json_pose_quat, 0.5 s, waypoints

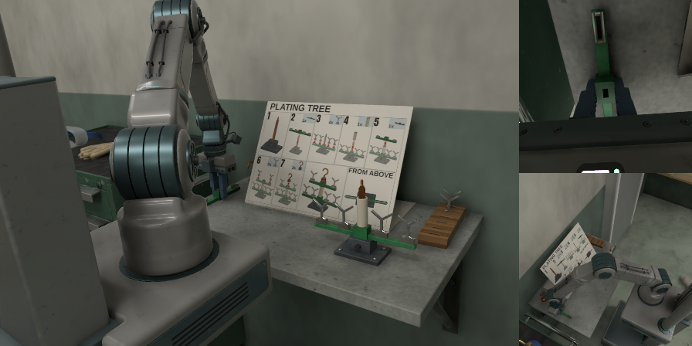R 519 325 17, -1 0 -100, 0 -100 0, 21. Base. Camera -352 -546 477, 73 60 -32, 61 -79 -8
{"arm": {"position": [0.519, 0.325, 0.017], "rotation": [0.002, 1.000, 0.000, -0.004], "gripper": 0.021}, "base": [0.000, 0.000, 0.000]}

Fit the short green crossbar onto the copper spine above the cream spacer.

{"arm": {"position": [0.510, 0.281, 0.077], "rotation": [0.003, 0.993, 0.115, -0.004], "gripper": 0.000}}
